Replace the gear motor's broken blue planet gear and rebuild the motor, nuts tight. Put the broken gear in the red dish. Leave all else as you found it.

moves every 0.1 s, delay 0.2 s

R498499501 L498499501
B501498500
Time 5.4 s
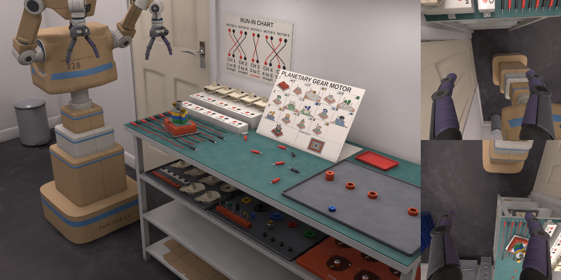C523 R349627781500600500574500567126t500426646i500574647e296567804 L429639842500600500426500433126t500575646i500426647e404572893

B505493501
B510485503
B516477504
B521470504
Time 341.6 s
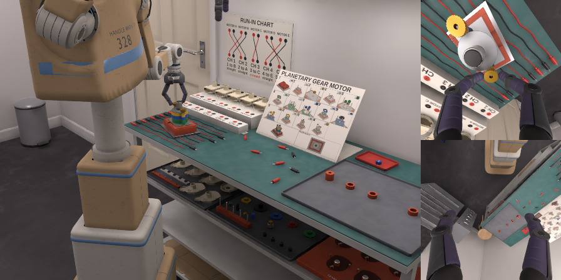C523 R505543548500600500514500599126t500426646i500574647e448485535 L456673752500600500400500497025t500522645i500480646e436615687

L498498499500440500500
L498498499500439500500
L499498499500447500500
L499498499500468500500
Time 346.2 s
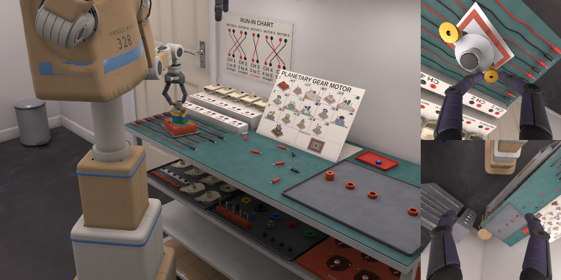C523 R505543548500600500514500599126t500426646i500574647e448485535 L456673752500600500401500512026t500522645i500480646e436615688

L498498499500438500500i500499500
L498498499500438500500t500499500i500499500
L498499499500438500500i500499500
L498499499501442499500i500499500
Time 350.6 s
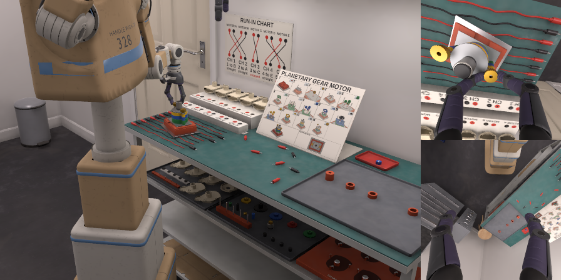C523 R505543548500600500514500599126t500426646i500574647e448485535 L456673752500600500419500558020t500519646i500482646e437615688

L499499499500463500500
L498498499500450499500i500498500
L498498499500442499500
L499498499500439500500i500499500
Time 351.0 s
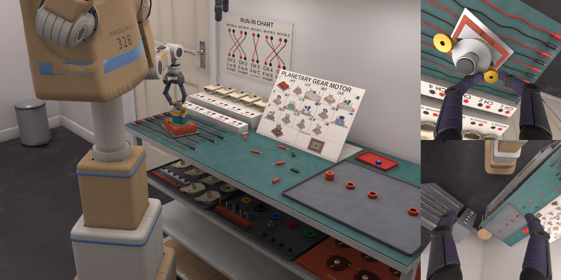C523 R505543548500600500514500599126t500426646i500574647e448485535 L456674751500600500406500533027t500523646i500479646e437615688

L499498499500438500500t500501500i500499500
L498498499500439500500
L498498498500439500500i500499500
L498498499501439500500
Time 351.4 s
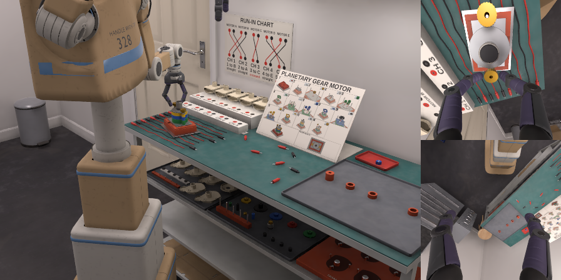C523 R505543548500600500514500599126t500426646i500574647e448485535 L456673752500600500414500450029t500524646i500478646e436616687

L499498499501450500500
L499499499500474500500
hold
hold
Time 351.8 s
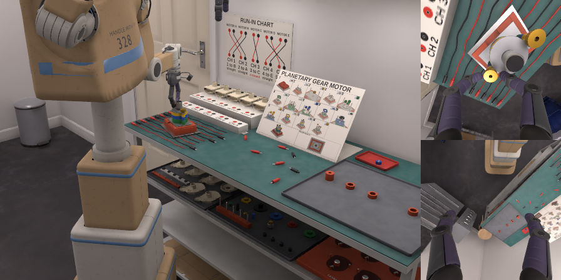C523 R505543548500600500514500599126t500426646i500574647e448485535 L455673751500600500479500402031t500524646i500477646e435616687

hold
L499498499501501499500t500495500i500504500
L498497499
L499498499500502500500t500496500i500504500
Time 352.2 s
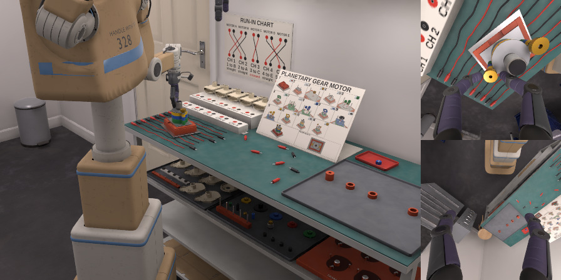C523 R505543548500600500514500599126t500426646i500574647e448485535 L455673751500600500487500401031t500524646i500477646e435615688

L499498500500504500500t500494498i500509497
L499498500500515500500t500486494i500520492
L499498499500529500500t500481492i500527488
L499498499500544500500t500483493i500524490
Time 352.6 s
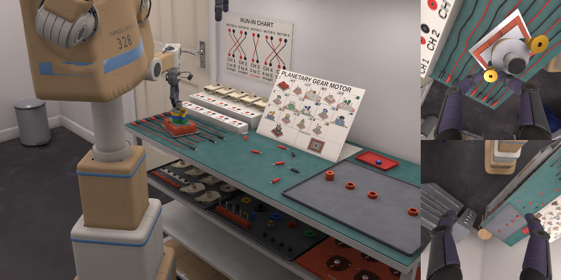C523 R505543548500600500514500599126t500426646i500574647e448485535 L455673751500600500482500402022t500519646i500481646e435616687

L499498499500554500500t500483493
L500498499500561500500t500484494i500523491
L500498499500561500500t500485494i500522491
L500498499500561500500i500521491
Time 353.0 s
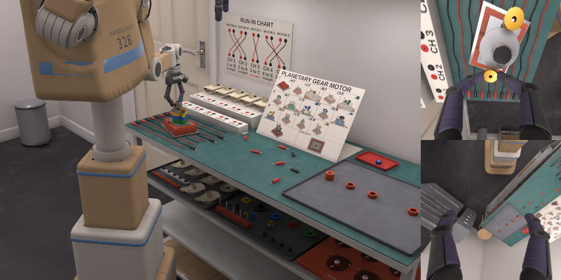C523 R505543548500600500514500599126t500426646i500574647e448485535 L455673752500600500424500435020t500518645i500482646e435616687

L499498499501561500500t500486495i500520492
L499498499501561500500t500487495i500519493
L500498499500557500500i500518493
L499498499500537501500t500488495
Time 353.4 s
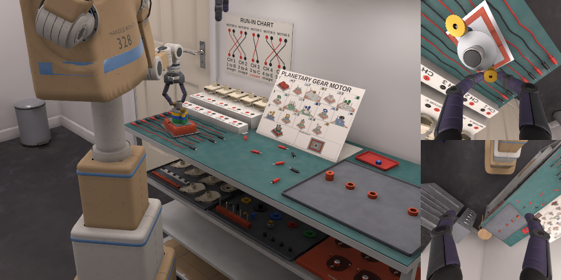C523 R505543548500600500514500599126t500426646i500574647e448485535 L456673752501600501402500518020t500518646i500482646e436615687

L499498499500514500500i500517494
hold
hold
hold
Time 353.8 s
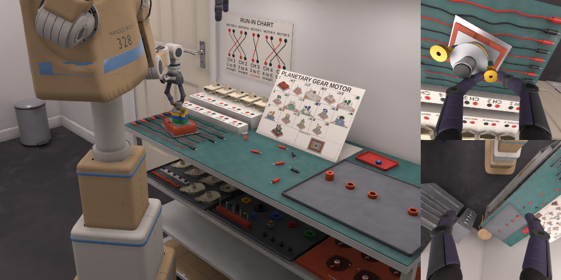C523 R505543548500600500514500599126t500426646i500574647e448485535 L456673752501600500419500559020t500519646i500482646e437615688

Li500516494
hold
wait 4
Lt500490496i500514495
L499498499500498500500t500496498i500506498
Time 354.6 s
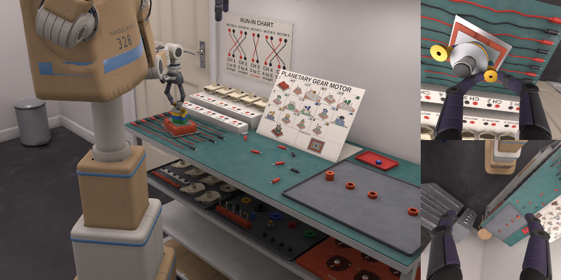C523 R505543548500600500514500599126t500426646i500574647e448485535 L456673752501600500419500558020t500519646i500482646e437615688

L499498499500485500500t500501500i500499500
L498498499500469500500t500502500i500497500
L498498499500454500500t500503500i500497500
L498498499500445500500i500498500
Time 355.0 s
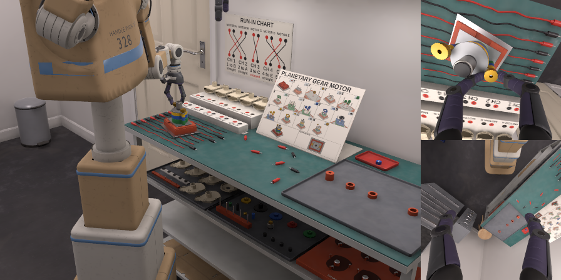C523 R505543548500600500514500599126t500426646i500574647e448485535 L456673752500600500414500551022t500520646i500481646e437615688

L498498499500440499500
L499499499500438499500t500501500i500499500
L499499499500439499500i500499500
L499498499500438500500t500501500i500499500
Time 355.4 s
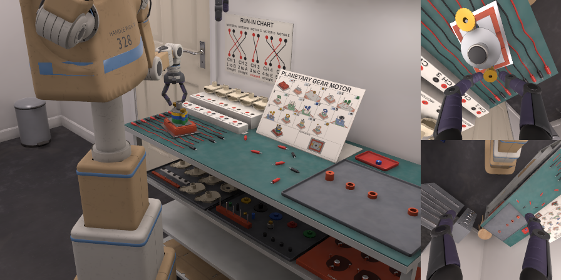C523 R505543548500600500514500599126t500426646i500574647e448485535 L455673752500600500402500478028t500523646i500478646e436616687

L498498499500439500500
L498498499500444500500
L499498499500464500500
L499498499500485500500i500499500
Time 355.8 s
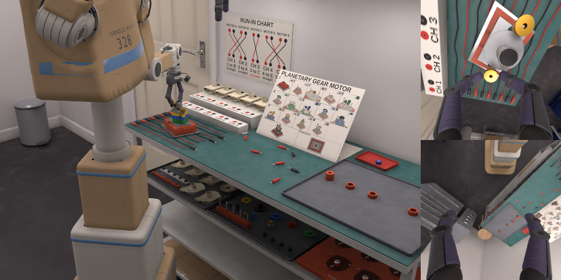C523 R505543548500600500514500599126t500426646i500574647e448485535 L455673752500600500456500410030t500524646i500477646e435616687

hold
hold
hold
L499499499
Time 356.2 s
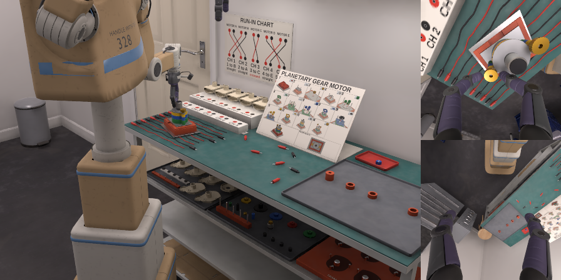C523 R505543548500600500514500599126t500426646i500574647e448485535 L455673752500600500487500401031t500524646i500476646e435615687

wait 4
Lt500498500i500502500
L499499499500501500500t500496500i500504500
L499499498501502500500t500496500i500504500
L499498499501504500500t500499500i500501500
L499498499500515500500t500494498i500509497
L499498499500529500500t500484494i500524490
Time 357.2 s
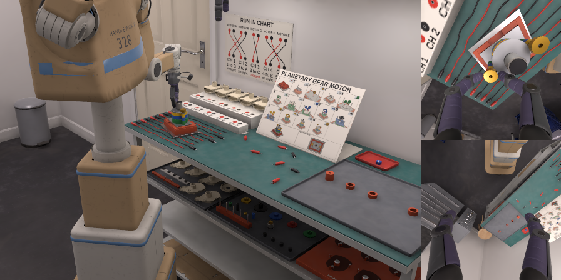C523 R505543548500600500514500599126t500426646i500574647e448485535 L455674751500600500485500401025t500521646i500479646e435616687

L499499499500544500500t500476489i500535482
L500498499500555500500t500477489i500535481
L500498499500560500500t500478490i500533483
L500498499500561501500t500479491i500531485
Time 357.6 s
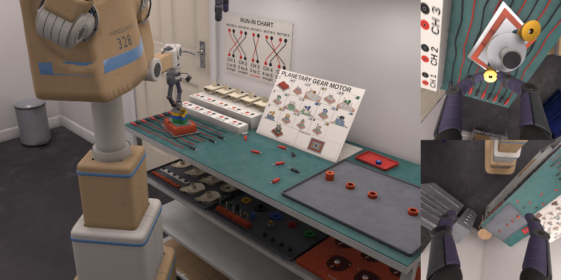C523 R505543548500600500514500599126t500426646i500574647e448485535 L455674751500600501449501414019t500518645i500482646e435616686

L500498499500562501500t500481491i500529486
L499498499500561500500t500482492i500528487
L499498499500562500500i500527488
L500498499500558500500t500483493i500526489
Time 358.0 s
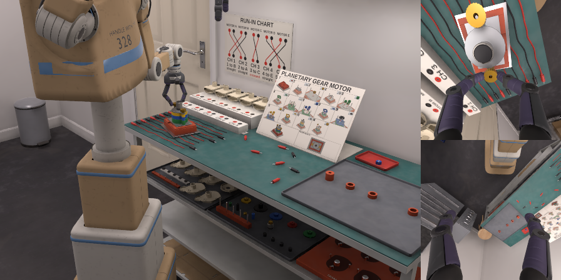C523 R505543548500600500514500599126t500426646i500574647e448485535 L456674752500600501401500484019t500518645i500482645e436616687

L499498499500538500500
L499498499500514500500i500525489
Lt500483493i500524489
Lt500484494i500523490
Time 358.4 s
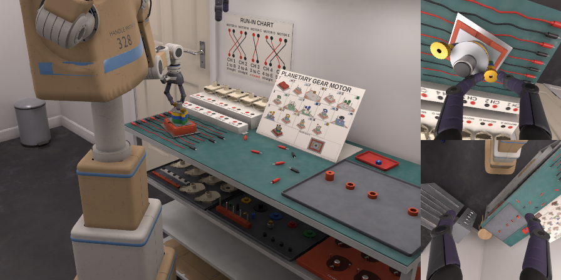C523 R505543548500600500514500599126t500426646i500574647e448485535 L456674752500600501418500557019t500518645i500482646e437615688

Lt500488495i500518493
Lt500496498i500506498
L499499499t500501500i500499500
Lt500503500i500497500
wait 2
L499498499500497500500i500499500
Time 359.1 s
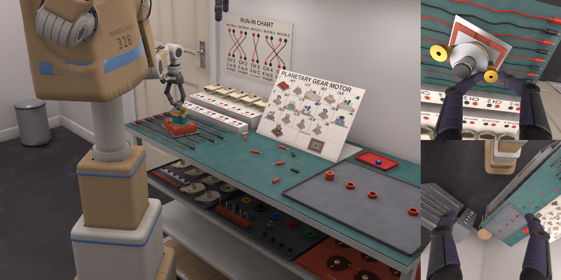C523 R505543548500600500514500599126t500426646i500574647e448485535 L456674752500600500419500558025t500521645i500480646e437615688

L498498499500485500500t500501500i500498500
L498498499500470500500t500502501i500498501
L499498499500454499500
L499498499500444499500
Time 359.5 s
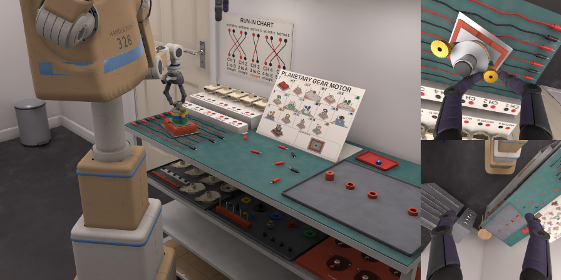C523 R505543548500600500514500599126t500426646i500574647e448485535 L456674752500600500411500546028t500522645i500478646e437615688

L499498499500440500500
L498498499500438500500
L498498499500438499500
L498498498500438499500
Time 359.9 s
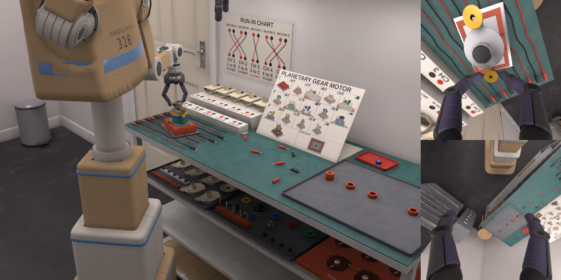C523 R505543548500600500514500599126t500426646i500574647e448485535 L456673752500600500405500468031t500524646i500477647e436616687

L499498499500439500500
L499498499500444500500
L499499499501464500500
hold
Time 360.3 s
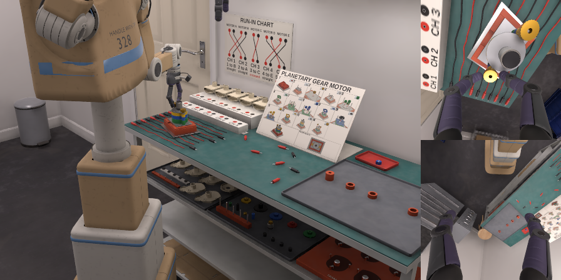C523 R505543548500600500514500599126t500426646i500574647e448485535 L455673751500600500465500406031t500524646i500477647e435616687

L498498499500498500500
hold
hold
L500499499500501500500t500495500i500505500
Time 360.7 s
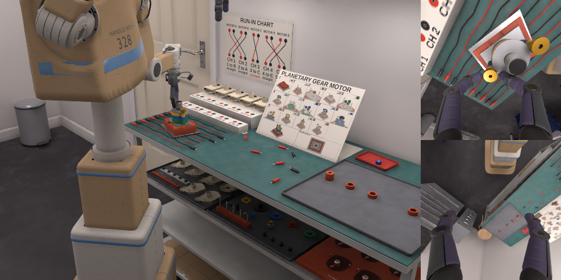C523 R505543548500600500514500599126t500426646i500574647e448485535 L455673751500600500487500401031t500524646i500477647e435616687

Lt500492498i500510497
L499498500500502500500t500496500i500504500
L499498500500504500500t500493497i500511496
L499498499500511500500t500487495i500519493
L499498499500521500500t500484493i500522490
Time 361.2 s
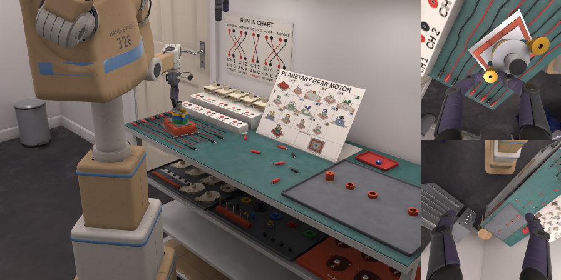C523 R505543548500600500514500599126t500426646i500574647e448485535 L455674751500600500486500401023t500520646i500480646e435616687

L499498499500536500500t500486495i500520492
L499498499500548500500i500520492
L499497499500553500500
L500497499500555500500
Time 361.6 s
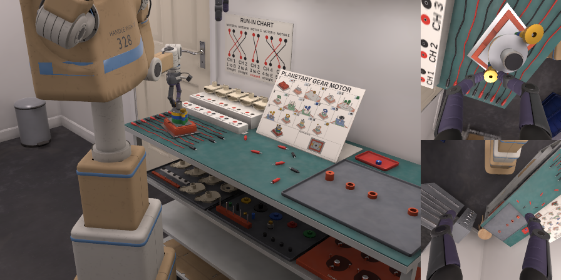C523 R505543548500600500514500599126t500426646i500574647e448485535 L455674751500600500456500410020t500518645i500482646e435616687

L500498499500555500500t500487495i500519492
L499498499500551500500t500488495i500518493
L499498499500534500500t500488496i500517494
L499498499500513500500t500489496
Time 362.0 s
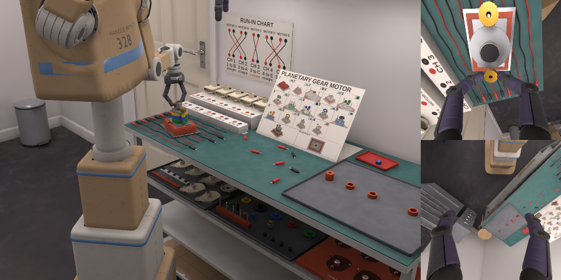C523 R505543548500600500514500599126t500426646i500574647e448485535 L456674752500600500406500466020t500518646i500482646e436616687

Li500516494
hold
Lt500492497i500512496
Lt500497499i500504499
L499498499500501500500t500501500i500499500
Lt500503500i500497500
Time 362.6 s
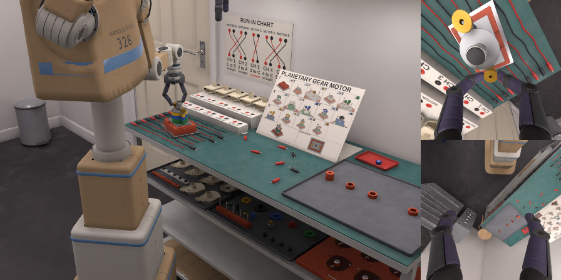C523 R505543548500600500514500599126t500426646i500574647e448485535 L456674752500600500400500495021t500519646i500481646e436616687

Lt500505500i500495500
L499494499t500509500i500491500
L499488499t500506500i500494500
L499481499
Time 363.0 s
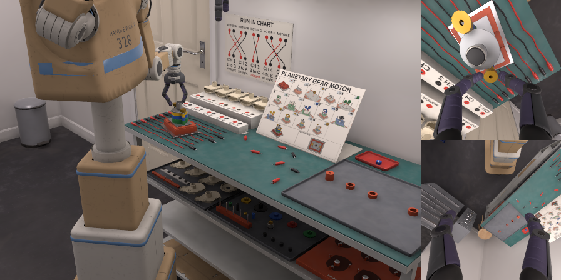C523 R505543548500600500514500599126t500426646i500574647e448485535 L456673752500600500400500496030t500524646i500477646e436615687

L499477499
L499476499
L498478499
L494483496
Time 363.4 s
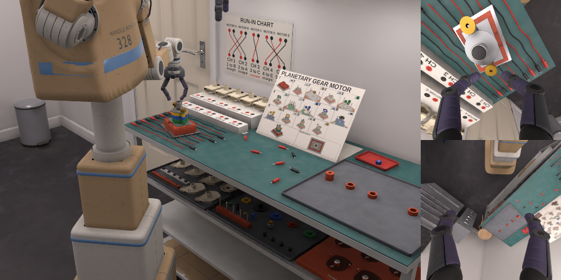C523 R505543548500600500514500599126t500426646i500574647e448485535 L456666752500600501400500496039t500528646i500472646e438615687

L488488492
L478492484
L469495477
L459497470
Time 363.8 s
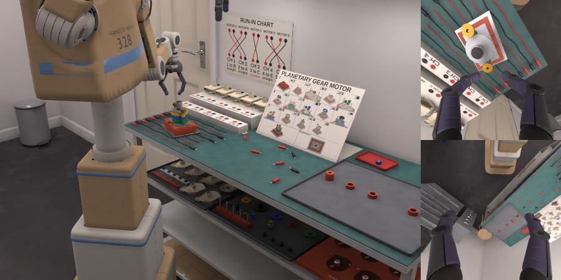C523 R505543548500600500514500599126t500426646i500574647e448485535 L453660750500600501400500496039t500528646i500472646e439615686

L453498466
L455498468
L461498472
L471498480
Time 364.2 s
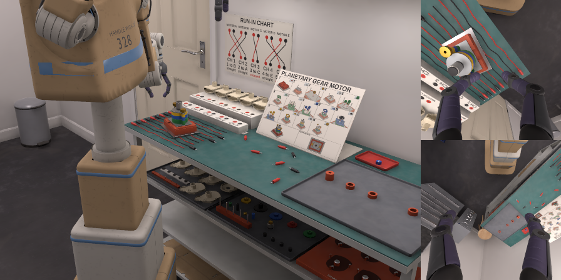C523 R504543548500600500514500599126t500426646i500574647e448485535 L436659737501600501400501496039t500528646i500472646e438618674

L480499486
L490499493
L496499497
hold
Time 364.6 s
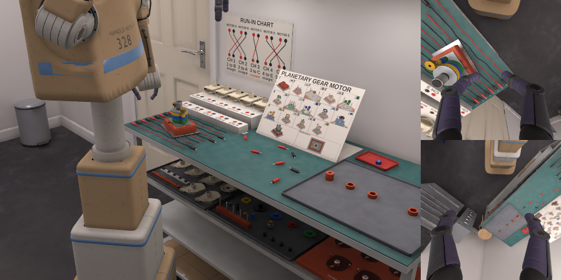C523 R505543548500600500514500599126t500426646i500574647e448485536 L425659730501600500400501496039t500528646i500472646e438619667

hold
hold
hold
hold
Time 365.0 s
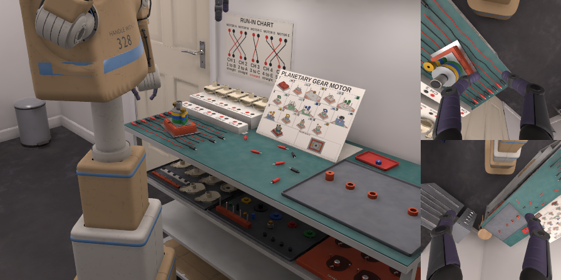C523 R505543548500600500514500599126t500426646i500574647e448485535 L425659730500600500400500496039t500528646i500472646e437619667

hold
hold
hold
hold
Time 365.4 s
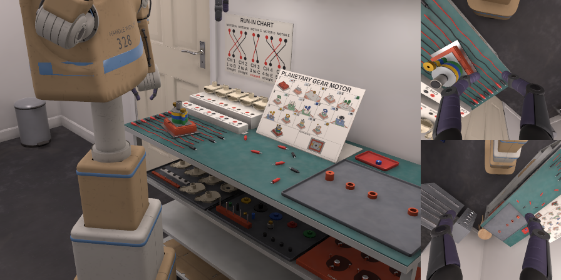C523 R505543548500600500514500599126t500426646i500574647e448485535 L425659730500600500400500496039t500528646i500472646e437619667

done
